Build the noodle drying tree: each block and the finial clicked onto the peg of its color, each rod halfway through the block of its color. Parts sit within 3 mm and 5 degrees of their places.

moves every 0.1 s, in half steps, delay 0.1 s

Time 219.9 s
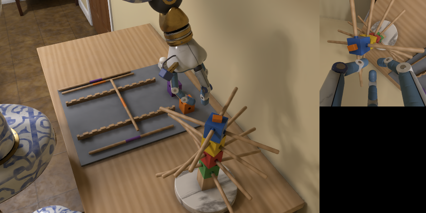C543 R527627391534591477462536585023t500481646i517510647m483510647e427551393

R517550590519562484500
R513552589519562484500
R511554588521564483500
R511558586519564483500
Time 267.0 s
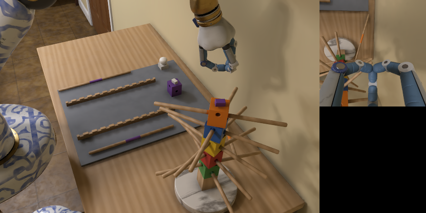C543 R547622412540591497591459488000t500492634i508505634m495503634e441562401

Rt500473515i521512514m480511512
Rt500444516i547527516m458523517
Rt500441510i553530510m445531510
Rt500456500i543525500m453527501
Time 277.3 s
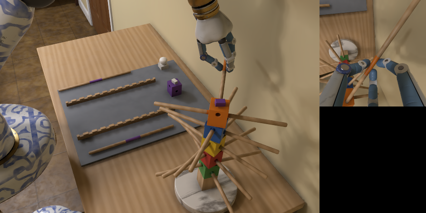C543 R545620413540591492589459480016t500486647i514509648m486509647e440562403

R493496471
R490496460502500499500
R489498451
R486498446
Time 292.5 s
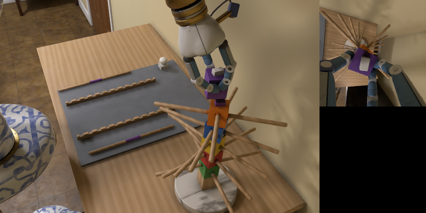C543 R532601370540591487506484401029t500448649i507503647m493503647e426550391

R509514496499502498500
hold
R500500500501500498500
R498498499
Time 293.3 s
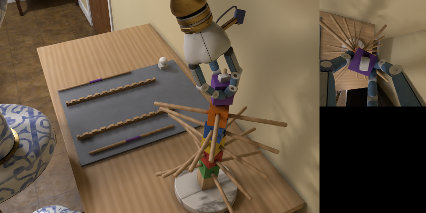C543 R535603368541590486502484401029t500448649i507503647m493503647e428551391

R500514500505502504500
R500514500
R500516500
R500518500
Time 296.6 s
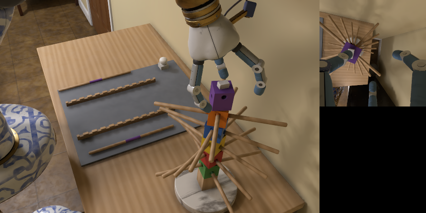C543 R535596360539592490502489401094t500445647i547527647m452528647e433554386

hold
R501508498
R502518499
R502520499
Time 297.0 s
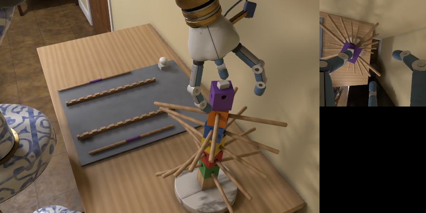C543 R535597360539592490502488401094t500445647i547527647m452528647e433554386

R502516499
R502520499
R502522499
R504522499t500500501
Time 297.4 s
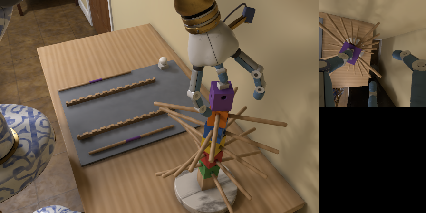C543 R535599360540591491502490401094t500445646i547527647m452528647e433554386

hold
hold
hold
R504514499t500499502
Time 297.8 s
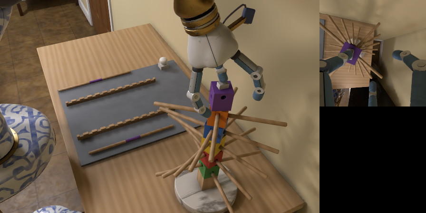C543 R535599360540591493502492400094t500445646i547527647m452528647e433554385

R502508499
R502504499
R502498501
R502490501
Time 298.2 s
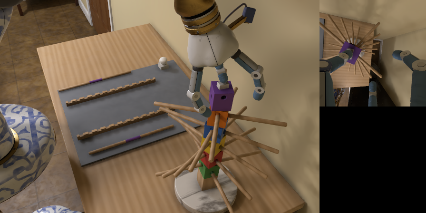C543 R535598360539592492502491400094t500444647i547527647m452528647e433554385

R499484502
R498486501t500500499
hold
hold
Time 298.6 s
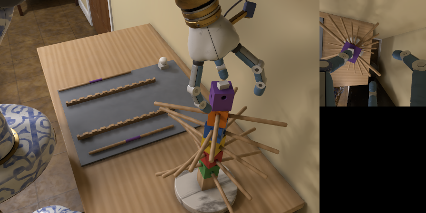C543 R535596360539592490502489401094t500444647i547527647m452528647e433554386

hold
R487488511498496501500t500505500i496498500m504497500
R473478530495488503500t500511500i491495500m509495500
R456482562491478504500t500511500i490494500m510494500
R448494591488468507500t500510500i490494500m510494500
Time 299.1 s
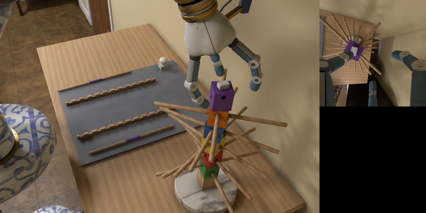C543 R532594363538592490506487401087t500449647i544526647m455526647e430552387

R443508607485458510500t500512500i490494500m510494500
R444520611484452512500t500512500i489494500m511494500
R446530612482446512500t500512500i489494500m511494500
R446536612482444514500t500513500i489493500m511494500
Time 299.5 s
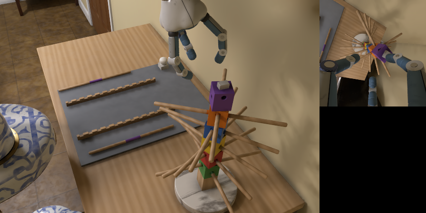C543 R523594381536593491530479407063t500461647i534520647m465520647e418546392

R446542605482442514500t500513500i489493500m511494500
R446544599482440514500t500504499i497498499m503498499
R447544593484438514500t500505498i492496497m507496497
R448544589484438514500t500503500i497499500m503498500
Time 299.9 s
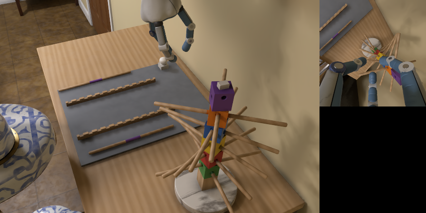C543 R511602403532594492566472430033t500476647i522512647m478513647e410544394

R451546586486438513500i496498500
R450548582486438513500t500503501m502499501
R449550577486438513500t500502499i498498499m502499499
R449550577489438511500t500505498i493496497m507496497
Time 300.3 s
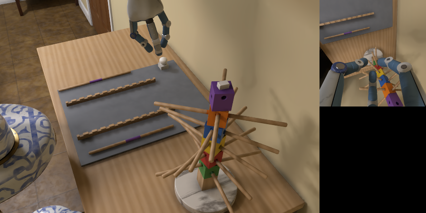C543 R499613424526596493593473476025t500480647i517510646m481511647e408544397

R451550573489438511500t500501500i500500501m501499500
R451550573489438511500t500499501i501501501m500500501
R451554572490438512500
R449554571490438512500
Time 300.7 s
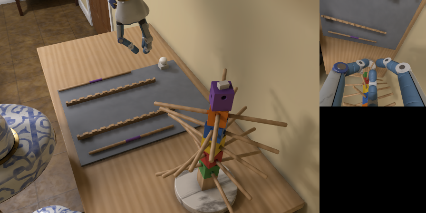C543 R489624440521598494596481522019t500482646i515509646m484509646e409545401

R448554569493436510500
R446556568493436510500
R444560567493436510500
R444562567495436509500
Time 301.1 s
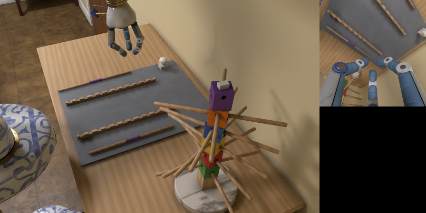C543 R478636455515599496577491564022t500481647i516510647m484509646e411547406

R442564567495436509500
R440566566495436509500
R440572568497436510500
R435576569497438510500
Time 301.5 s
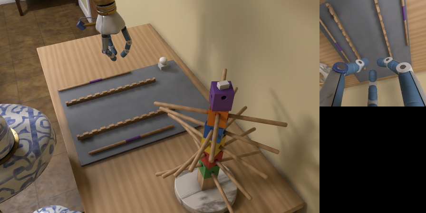C543 R465650469510599497540499592022t500481647i516510647m484509646e415551413

R433580569500438508500
R431582568500440508500
R432586564500446508500
R433588560500450506500
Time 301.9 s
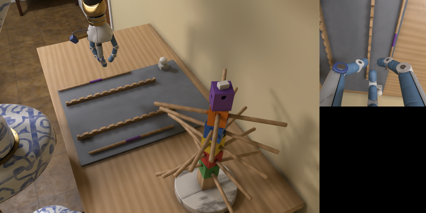C543 R451666484505600498496502600022t500481647i516510647m484509646e420558424

R442584550503458505500
R452574539503466505500
R470558525503478503500
R482542514502488501500
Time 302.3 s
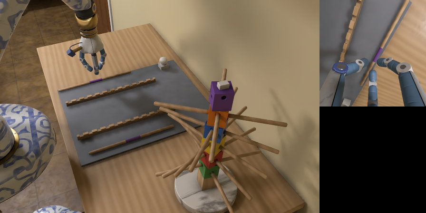C543 R439684495501600499465501594022t500481647i516510647m484509647e423569435

R493520504502494501500
hold
hold
R500500500
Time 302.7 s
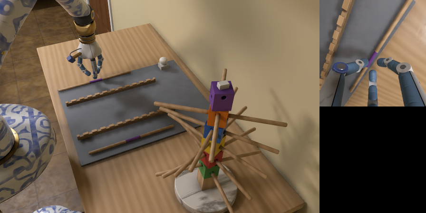C543 R437690497500600500459500591022t500481647i516510647m484509646e424572438

hold
R502508501
R505522505
R504532507
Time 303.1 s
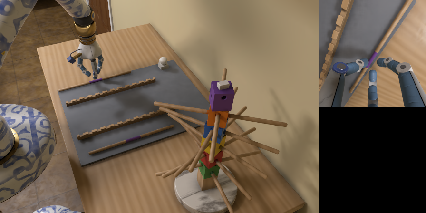C543 R437690497500600500459500591022t500481647i516510647m484509647e424572438

R503530505
R499522502497500497500
R497514503491500495500
R496508507487502494500
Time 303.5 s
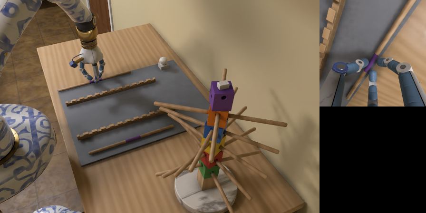C543 R437697498501600498459502591022t500481647i516510647m484509646e425577441

R495504509485502494500
R495504509483500493500
R496504507484500491500
R496506507486500492500
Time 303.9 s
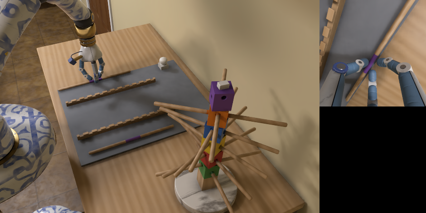C543 R437697500505599487460514591021t500481647i516509646m484508646e421581447

R496506507485500494500m499503501
R496506505485500494500
R496506505487500494500m498505502
Rm500501501
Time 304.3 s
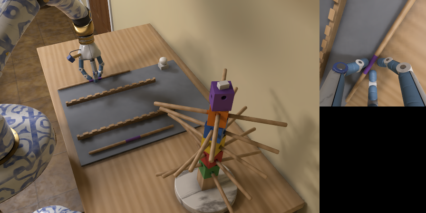C543 R436698501510597477461525589022t500481647i516509646m484510646e417586452

R500500500496500499500
Rm500499500
hold
hold
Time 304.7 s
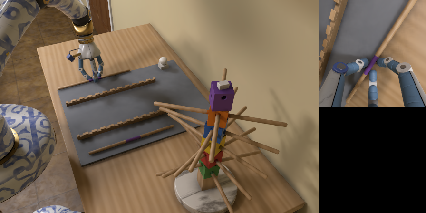C543 R436698501511596474462528588022t500481647i516509646m484510647e416588453

hold
Rt500506500i497498500m504498500
R500500500
Rt500506500m504497500
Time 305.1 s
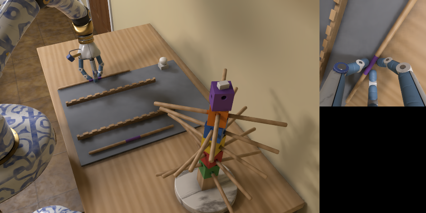C543 R436698501511596474462528588018t500483647i515509647m485509647e416588453

Rt500506499m504497500
Rt500508499i498499500m504496500
Rt500509498i497498500m503496499
Rt500511497i497497500m502496498
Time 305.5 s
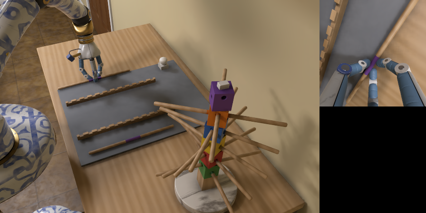C543 R436698501511596474462528588014t500486648i514509647m487508648e416588453

Rt500512494i497496499m498497499
Rt500512493i497495498m495498499
Rt500509494i499495497m493497499
hold
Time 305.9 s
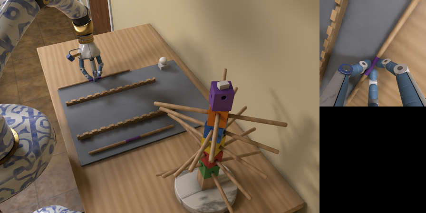C543 R436698501511596474462528588013t500488647i512509647m486510648e416588453

hold
R502488494t500501500i501498500m503499500
R505474489i500499500
R508462486502500501500t500501500m504499499
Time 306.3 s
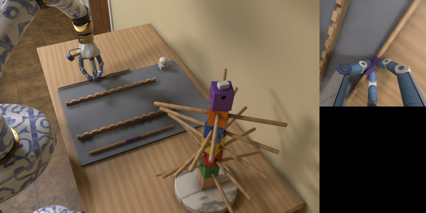C543 R436697500511596474462528588016t500487647i513509646m483510647e416588453

R511456482504502501500m502498499
R515446475506504500500
R524436467508506500500m500499500
R536422454514510502500
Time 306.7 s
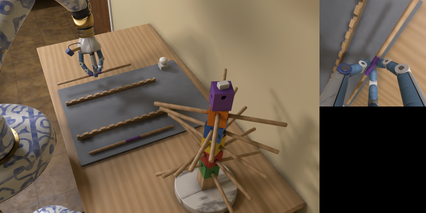C543 R439687496511597478463525590015t500486648i513510647m485510647e417579447

R545412442518512503500
R550406431522514504500
R552408425524516504500
R553412421526518505500
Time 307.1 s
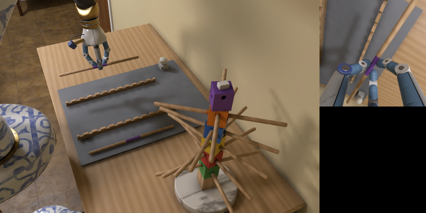C543 R448669484507599491471510595016t500486648i513510647m485510647e419562430

R552416417526520505500
R551418413525520507500
R550422410525518509500
R549426406525516509500
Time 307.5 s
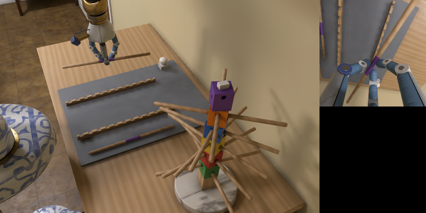C543 R459651466504599510485491598016t500486648i513510647m485510647e415548407

R548430403523514508500
R544432400519512507500
R542436400512510508500
R540440395507506504500
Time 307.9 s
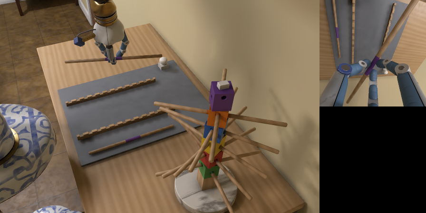C543 R468636446500597525495475597016t500486648i513510647m485510647e406542392

R538442392
R535446389
R533450389
R530456386
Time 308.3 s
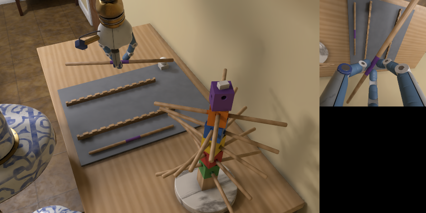C543 R475624423500596528497472596016t500486648i513510647m485510647e400541386

R526460383
R523464380
R522470377
R519476379
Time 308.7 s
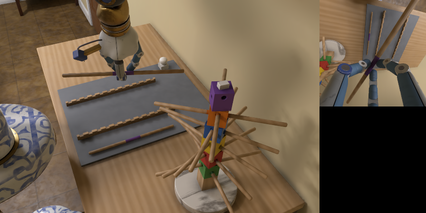C543 R480616399500596528497472596016t500486648i513510647m485510647e400541383

R516480384
R511486401
R511492424
R515498454
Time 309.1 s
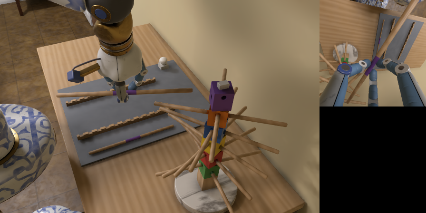C543 R483612376499596527497473596016t500486648i513510647m485510647e405542379

R520500481500500500500
hold
hold
hold
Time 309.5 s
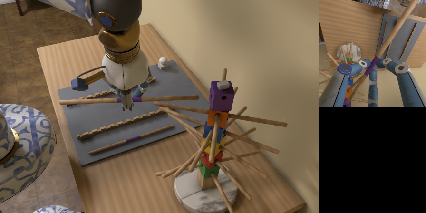C543 R486612372499596527497473596016t500486648i513510647m485510647e409543378

R515496500
R529494500499502502500
R531496500
R523500500
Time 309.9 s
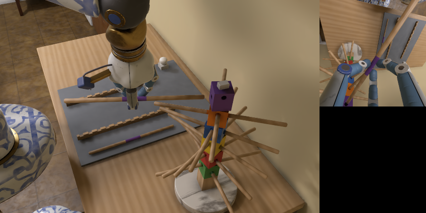C543 R489611372499596527498473596016t500486648i513510647m485510647e411544377

R516500502
R513502504
R512502503
R510502501
